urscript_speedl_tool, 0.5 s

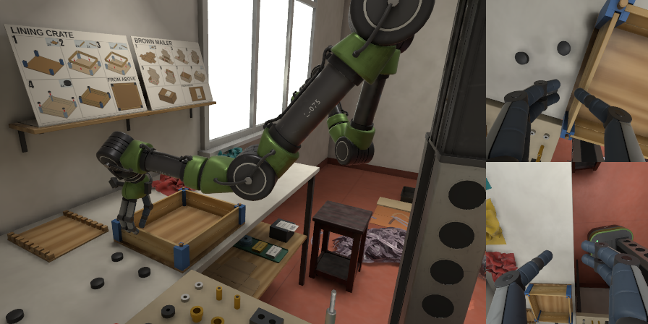R 240 265 1318, -7 100 4, 87 8 -49, 44, tips 0 -31 146, 12 30 146, -12 30 146. L -286 442 769, -6 100 -8, 36 10 93, 21, tips 0 20 145, 12 -19 146, -12 -18 146. Base. Camera 553, 1 31 95, 100 -2 0

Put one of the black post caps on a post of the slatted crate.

speedl(in_tool([-0.001, 0.000, 0.000, 0.00, 0.00, 0.00]), a=5) # right
rq_move(166) # right
set_thumb([0.000, 0.000, 0.000]) # right
set_index([0.000, 0.000, 0.000]) # right
set_middle([0.000, 0.000, 0.000]) # right
speedl(in_tool([0.059, -0.177, 0.033, -0.11, -0.08, -1.03]), a=5) # left
rq_move(167) # left
set_thumb([0.000, 0.005, 0.001]) # left
set_index([0.000, -0.005, 0.001]) # left
set_middle([0.000, -0.005, 0.001]) # left
set_base([0.000, 0.000, 0.000])
